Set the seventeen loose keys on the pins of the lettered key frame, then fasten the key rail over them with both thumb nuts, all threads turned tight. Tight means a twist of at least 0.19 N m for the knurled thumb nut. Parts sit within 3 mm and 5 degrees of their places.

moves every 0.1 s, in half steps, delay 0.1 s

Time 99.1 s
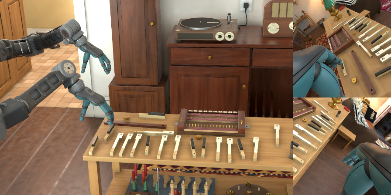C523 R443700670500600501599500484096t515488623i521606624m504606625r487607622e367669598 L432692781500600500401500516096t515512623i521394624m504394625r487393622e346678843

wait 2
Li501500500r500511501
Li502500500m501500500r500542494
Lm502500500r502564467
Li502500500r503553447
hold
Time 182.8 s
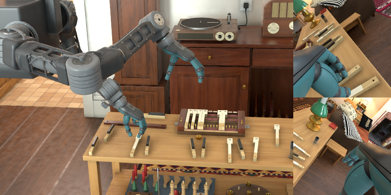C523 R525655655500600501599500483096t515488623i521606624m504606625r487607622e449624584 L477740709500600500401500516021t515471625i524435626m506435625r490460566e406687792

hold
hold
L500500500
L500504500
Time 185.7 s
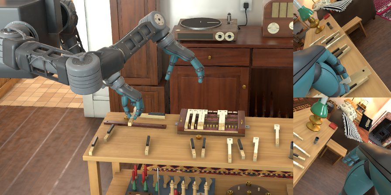C523 R525655655500600501599500483096t515488623i521606624m504606625r487607622e449624584 L476716709500600500401500517008t515465625i524442626m506442625r490458557e410686793

L500500500
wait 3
R500504500 L500504500
R500518500e500518500 L500518500e502518501
R500536500e500536500 L500534500e502536501
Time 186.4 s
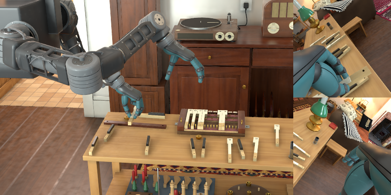C523 R525655655500600501599500483096t515488623i521606624m504606625r487607622e449624584 L476716709500600500401500517008t515465625i524442626m506442625r490457556e410686793

R500550500e500548500 L500548500e502546501
R500550500e500548500 L500552500e498544501
R500550500e500546500 L500552500e498544501
R500542500e500542500 L500542500e500544500
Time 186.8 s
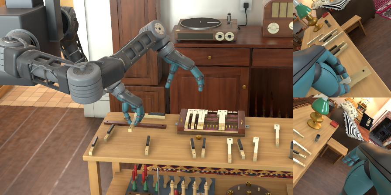C523 R526664655500600501599500483096t515488623i521606624m504606625r487607622e449632584 L476725709500600500401500517008t515465625i524442626m506442625r490457556e411694793

R500526500e502534501 L500526500e504540499
R500510500
L500500500
hold
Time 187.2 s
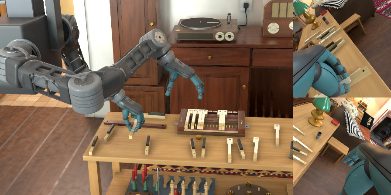C523 R525671655500600501599500483096t515488623i521606624m504606625r487607622e449639584 L476731709499600500401499517008t515465625i524442626m506442625r490457556e411702793

hold
hold
L517498507
L538498514
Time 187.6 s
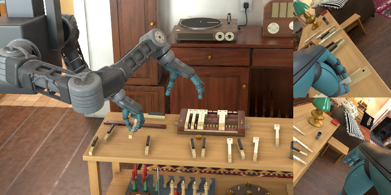C523 R525671655500600501599500483096t515488623i521606624m504606625r487607622e449639584 L476731709499600500401499517008t515465625i524442626m506442625r490457556e411702793

L566498526
L586502534
L600502537501500498500
L604502538
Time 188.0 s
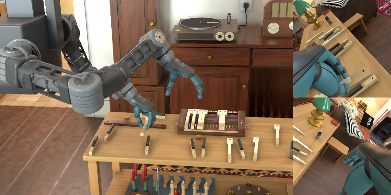C523 R525671655500600501599500483096t515488623i521606624m504606625r487607622e449639584 L491731714499600500401499517008t515465625i524442626m506442625r490457556e416700794

L604502538
L603502540
L603502540499500498500e549482501
L603502540
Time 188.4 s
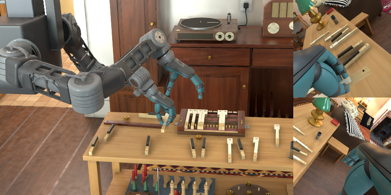C523 R525671655500600501599500483096t515488623i521606624m504606625r487607622e449639584 L512732722500600500401500517008t515465625i524442626m506442625r490457556e426698793

L603502540
L603502540501498498500
L603502540
L604502538
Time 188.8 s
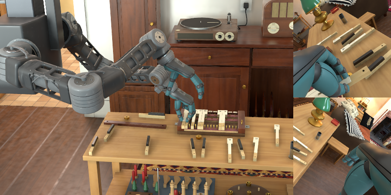C523 R525671655500600501599500483096t515488623i521606624m504606625r487607622e449639584 L534732730501600500401501516008t515465625i524442626m506442625r490457556e437695792

L604502538501500496500
L603502540
L603502540
L604502538
